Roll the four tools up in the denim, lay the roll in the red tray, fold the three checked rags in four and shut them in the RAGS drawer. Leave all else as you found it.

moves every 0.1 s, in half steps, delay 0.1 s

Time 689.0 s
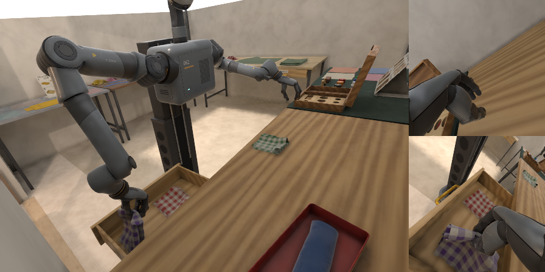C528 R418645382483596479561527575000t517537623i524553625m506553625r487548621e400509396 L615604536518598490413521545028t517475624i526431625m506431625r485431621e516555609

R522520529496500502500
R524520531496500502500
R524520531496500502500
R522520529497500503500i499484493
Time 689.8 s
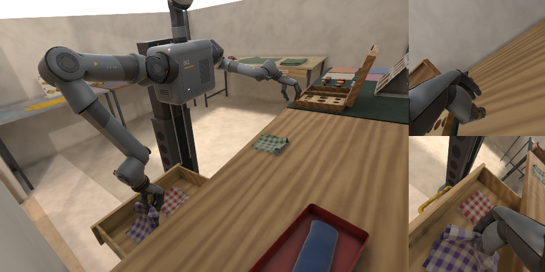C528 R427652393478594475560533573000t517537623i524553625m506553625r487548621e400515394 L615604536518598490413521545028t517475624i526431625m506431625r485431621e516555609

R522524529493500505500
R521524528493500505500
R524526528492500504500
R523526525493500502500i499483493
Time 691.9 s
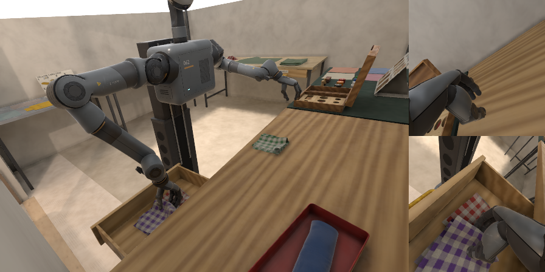C528 R439663407475592470558539571041t517518623i526575625m506575624r485574621e398531392 L615604536518598490413521545028t517475624i526431625m506431625r485431621e516555609

R503498505501500498500
R503498505
R502498504
R503498503
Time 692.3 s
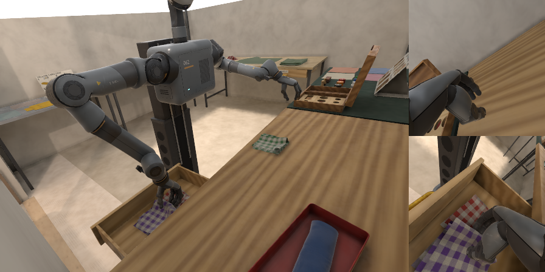C528 R440662409476593471559538572041t517518624i526575625m506575624r485575621e398531393 L615604536518598490413521545028t517475624i526431625m506431625r485431621e516555609

R502500501
hold
hold
R500494500501500498500t500495500i501505500m500506500r500505500
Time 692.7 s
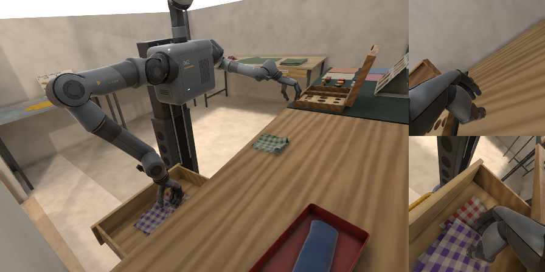C528 R440661409476593471559538572041t517518624i526575625m506575624r485575621e398530393 L615604536518598490413521545028t517475624i526431625m506431625r485431621e516555609

R502484501504500498500t500491500i501510500m500510500r499510500
R506472502507500495500
R512464502508500494500
R512458502508500494500
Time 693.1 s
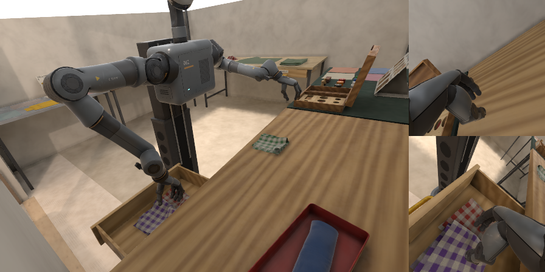C528 R441658409478594473559535573056t517511624i527584625m506584625r484584621e399526393 L615604536518598490413521545028t517475624i526431625m506431625r485431621e516555609

R516456500508500494500t500499500
R523450498509500492500
R531446497509500492500
R532450496510500495500
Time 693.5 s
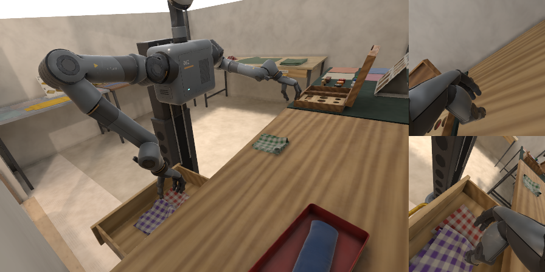C528 R446646409484597480561525575060t517509624i527585625m506585624r484585621e400516394 L615604536518598490413521545028t517475624i526431625m506431625r485431621e516555609

R531460497510500495500
R531466497508500494500
R538468498507500495500e511482499
R547468500508500496500e514488496
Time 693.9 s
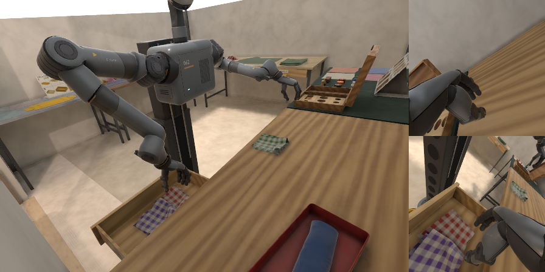C528 R453637408489598486562518576060t517509624i527585625m506585624r484585621e400509396 L615604536518598490413521545028t517475624i526431625m506431625r485431621e516555609

R563470506510500495500e509504492
R577474508507500495500
R586480515505500494500
R594482522505502494500
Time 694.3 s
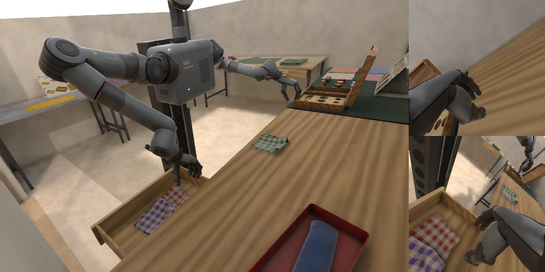C528 R467630410492599491563512577060t517509624i527585625m506585624r484585621e402510394 L615604536518598490413521545028t517475624i526431625m506431625r485431621e516555609

R599484526504502495500e501586480
R603486530504502495500e505608481
R601490535504502495500
R600492537
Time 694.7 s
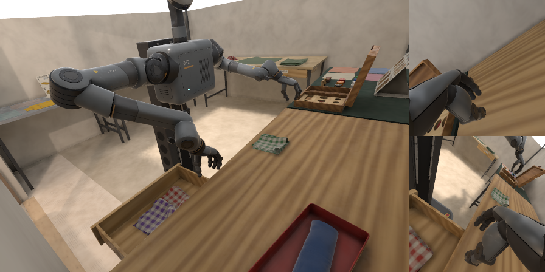C528 R489627416495600494564508576060t517509624i527585625m506585624r484585621e403528390 L615604536518598490413521545028t517475624i526431625m506431625r485431621e516555609

R594496543503500497500
R586498547503502497500
R581500553503502497500
R581500556
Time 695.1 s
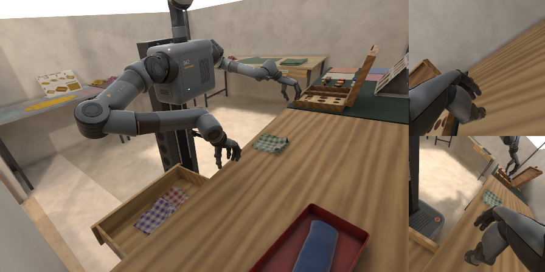C528 R507626424496600496564506576060t517509624i527585625m506585624r484585621e412551387 L615604536518598490413521545028t517475624i526431625m506431625r485431621e516555609

R583500560503500497500
R583500562
R582502567503502497500
R583502570
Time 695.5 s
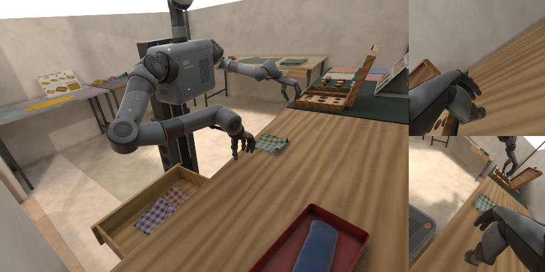C528 R527626439497600498565504576060t517509624i527585625m506585624r484585621e429568388 L615604536518598490413521545028t517475624i526431625m506431625r485431621e516555609

R580500570
R578500569
R575502566
R569502564503502497500
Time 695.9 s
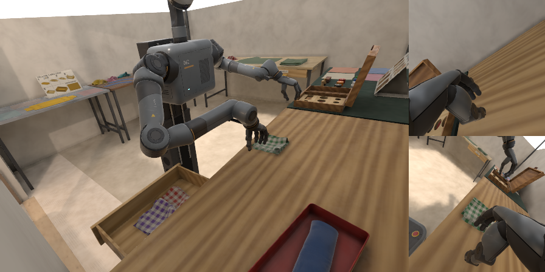C528 R544626454497600498565503576060t517509624i527585625m506585624r484585621e450578394 L615604536518598490413521545028t517475624i526431625m506431625r485431621e516555609

R563500561
R559500557
R553504552
R548506548
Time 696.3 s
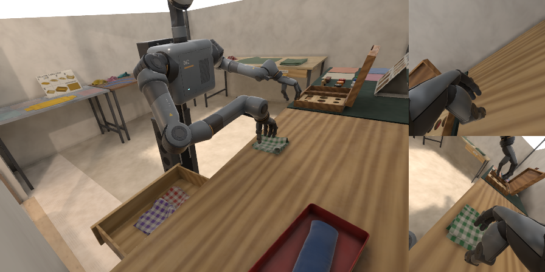C528 R557626466498600499566502575060t517509624i527585625m506585624r484585621e466582402 L615604536518598490413521545028t517475624i526431625m506431625r485431621e516555609

R545510546
R540516542
R537522539
R533526538
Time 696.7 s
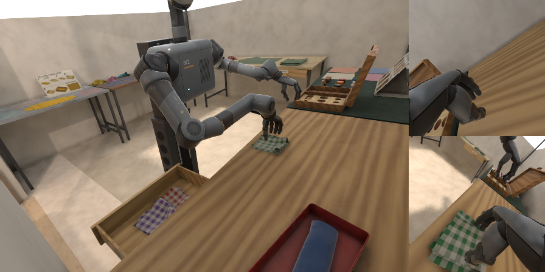C528 R568628477498600499566502575060t517509624i527585625m506585624r484585621e477582410 L615604536518598490413521545028t517475624i526431625m506431625r485431621e516555609

R527522530
R518516523e521492512
R508512512e514490502
hold
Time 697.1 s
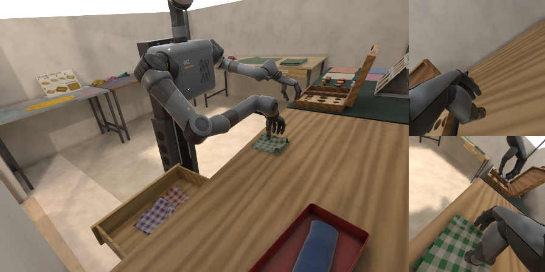C528 R573632483498600499566502575060t517509624i527585625m506585624r484585621e484582416 L615604537518598490413521545028t517475624i526431625m506431625r485431621e516555609

hold
R500506500
R502514501
R500522503
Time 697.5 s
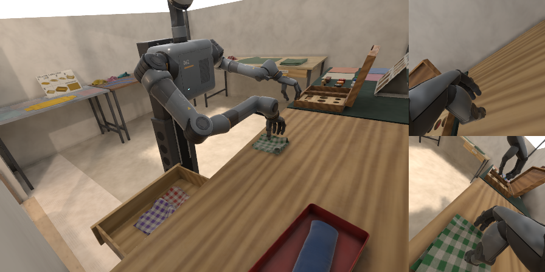C528 R573633483499600499566502575060t517509624i527585625m506585624r484585621e484581416 L615604536518598490413521545028t517475624i526431625m506431625r485431621e516555609

R502524501
R500522500
R500520500
R500518500
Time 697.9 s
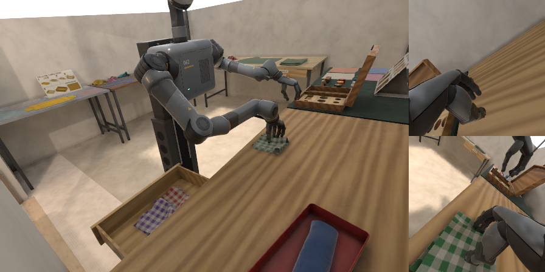C528 R573638483499600499566502575060t517509624i527585625m506585624r484585621e484582418 L615604536518598490413521545028t517475624i526431625m506431625r485431621e516555609

R500516500
R500514500
R500512500
R500510500
